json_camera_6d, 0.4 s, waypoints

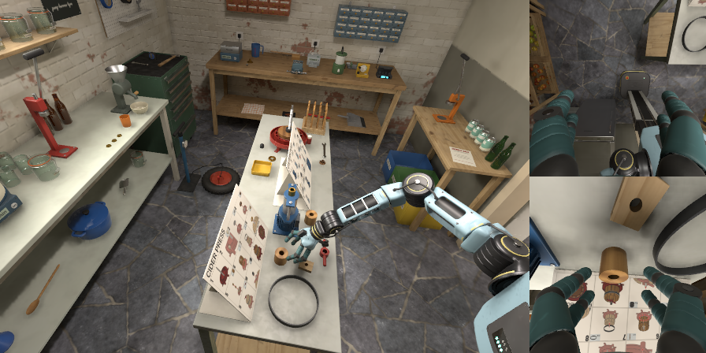R 110 300 1086, -62 60 51, 2 66 -75, 68, tips 18 -42 131, 19 42 131, -19 42 131, -19 -42 131. L 250 422 281, -5 75 66, 15 -65 75, 112, tips 19 66 131, 19 -66 131, -19 -66 131, -19 66 131. Base. Camera 1022, 6 -75 -66
{"right": {"position": [0.110, 0.300, 1.086], "rotation": [0.787, 0.453, 0.418, 0.020, 0.659, -0.752], "gripper": 0.068, "thumb": [0.018, -0.042, 0.131], "index": [0.019, 0.042, 0.131], "middle": [-0.019, 0.042, 0.131], "ring": [-0.019, -0.042, 0.131]}, "left": {"position": [0.250, 0.422, 0.281], "rotation": [-0.987, -0.138, 0.076, 0.148, -0.646, 0.749], "gripper": 0.112, "thumb": [0.019, 0.066, 0.131], "index": [0.019, -0.066, 0.131], "middle": [-0.019, -0.066, 0.131], "ring": [-0.019, 0.066, 0.131]}, "base": [0.000, 0.000, 0.000]}

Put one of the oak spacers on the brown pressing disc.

{"right": {"position": [0.071, 0.331, 1.122], "rotation": [0.784, 0.449, 0.428, 0.031, 0.662, -0.749], "gripper": 0.068, "thumb": [0.018, -0.042, 0.131], "index": [0.019, 0.042, 0.131], "middle": [-0.019, 0.042, 0.132], "ring": [-0.019, -0.042, 0.131]}, "left": {"position": [0.250, 0.422, 0.281], "rotation": [-0.987, -0.139, 0.076, 0.148, -0.646, 0.749], "gripper": 0.112, "thumb": [0.019, 0.066, 0.131], "index": [0.019, -0.066, 0.131], "middle": [-0.019, -0.066, 0.131], "ring": [-0.019, 0.066, 0.131]}, "base": [0.000, 0.000, 0.000]}
